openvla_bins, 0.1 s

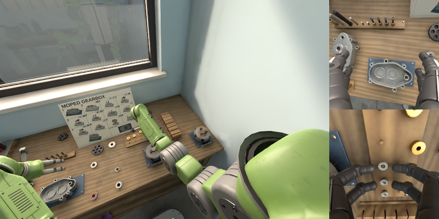R -104 180 870, 13 65 75, -37 -67 65, 27, tips 18 -22 130, 18 21 131, -18 21 130, -18 -21 131. L -554 280 572, -30 41 86, 89 -20 40, 126, tips 18 74 147, 18 -74 147, -18 -74 147, -18 74 147. Base. Camera 772, 0 -70 -72

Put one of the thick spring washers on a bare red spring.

128 128 128 128 128 128 52 128 130 128 128 127 128 128 127 128 128 129 128 128 128 128 128 128 128 255 128 128 128 128 128 128 128 128 128 128 128 128 128 128 128
